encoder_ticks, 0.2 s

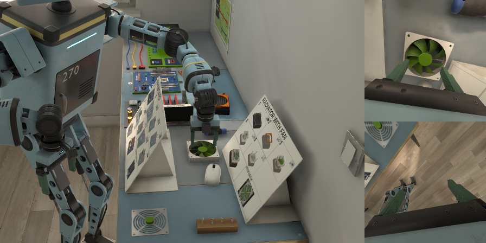R joints 41 86 -31 125 -95 89 -143, 329 -422 206, -1 0 -100, -1 -100 0, 110. L joints 94 19 -107 63 -90 67 -13, 565 151 58, 0 0 -100, 85 52 0, 80. Torso joints 488. Base. Camera 1070 -1150 1021, -36 77 -53, 90 43 2
2512,3028,1695,3472,966,3055,426,110,3121,2265,830,2770,1027,2816,1901,80,488,0,0,2048

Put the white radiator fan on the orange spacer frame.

2512,3028,1695,3472,966,3055,426,110,3103,2269,826,2765,1019,2799,1898,80,488,0,0,2048
